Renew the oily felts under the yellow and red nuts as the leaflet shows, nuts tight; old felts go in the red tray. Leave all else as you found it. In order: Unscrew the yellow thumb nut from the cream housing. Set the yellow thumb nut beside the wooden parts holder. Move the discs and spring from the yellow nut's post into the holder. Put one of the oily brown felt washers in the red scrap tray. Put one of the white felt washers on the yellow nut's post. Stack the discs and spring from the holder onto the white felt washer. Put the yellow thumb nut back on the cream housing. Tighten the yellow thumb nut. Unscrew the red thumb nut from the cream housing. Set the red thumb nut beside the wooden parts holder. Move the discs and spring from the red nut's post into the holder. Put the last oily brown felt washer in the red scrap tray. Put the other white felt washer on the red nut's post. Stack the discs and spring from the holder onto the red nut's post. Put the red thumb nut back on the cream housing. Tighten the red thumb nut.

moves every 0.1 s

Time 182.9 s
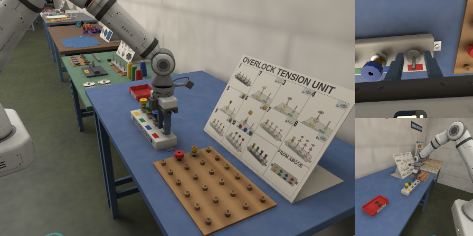C526 R488615454500600500545500410038e416498448

R500484500
R499474500
R501470499
R509477492
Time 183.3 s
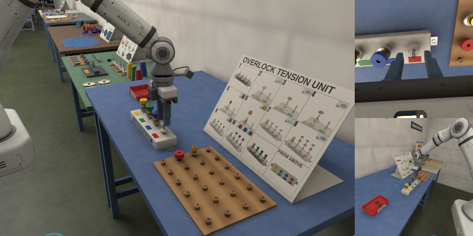C526 R488605454500600500545500410038e412494448

R518491483
R525503476
R529509472
R531513471
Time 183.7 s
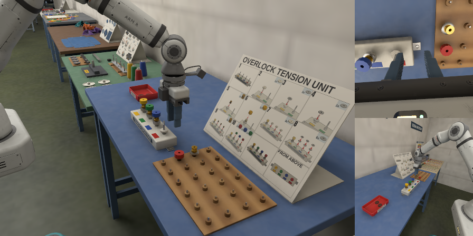C526 R498605445499600500545501410038e418500443

R531515471
R526516474
R521516479
R515514486
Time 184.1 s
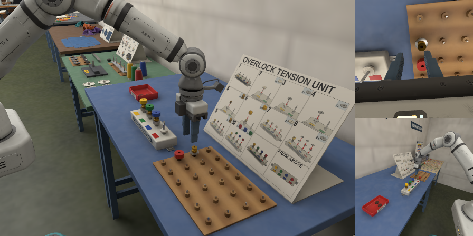C526 R509611434499600500545501410038e427510438

R509512492
R504508496
R501505498
hold
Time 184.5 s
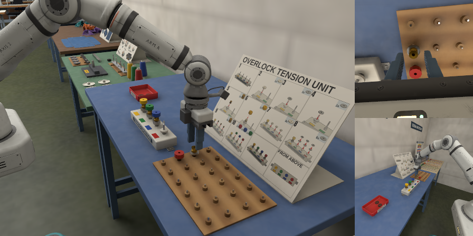C526 R512615431500600500545500410038e430514437

hold
hold
R499507501
R499514501
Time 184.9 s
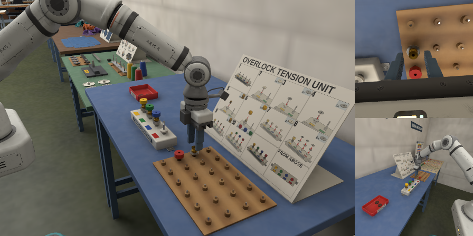C526 R512617431500600500545500410038e430514437

R500516500
R500513500
R499509500
hold
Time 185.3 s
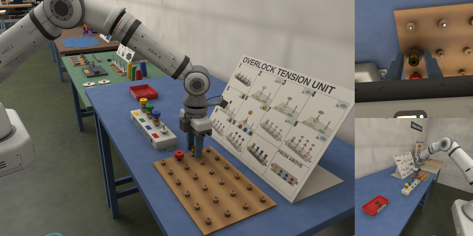C526 R512622432499600500545500410038e432517437

R500501500
R500500500500501500484
hold
hold
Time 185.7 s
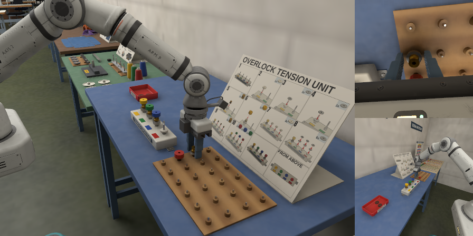C526 R512623432499600500544500410036e432517437

hold
hold
hold
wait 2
R500496500
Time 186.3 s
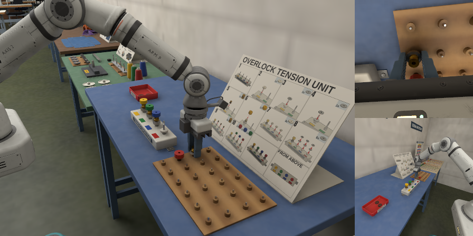C526 R512623432499600500544500410027e432517437

R500492500
R500486500
R499482501
R494477506
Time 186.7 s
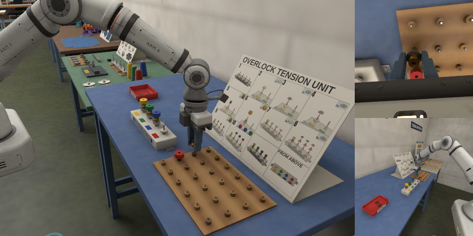C526 R511616432500600500544500410027e430515437

R487475512
R479476519
R474479525
R471483528
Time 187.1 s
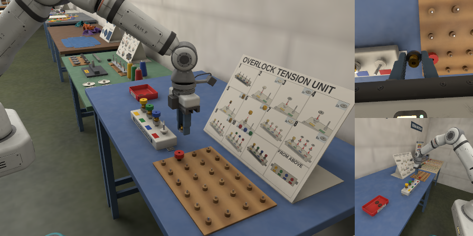C526 R502607441500600500544500410027e422504441

R470486528
R471490527
R474494525
R480500519
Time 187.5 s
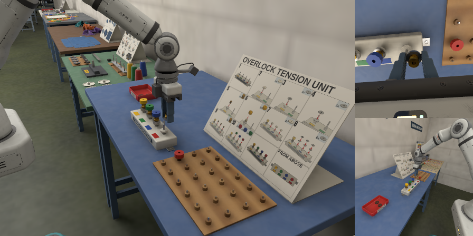C526 R490603452500600500544500410027e413495446

R487505512
R494506505
R498504501
R500502500
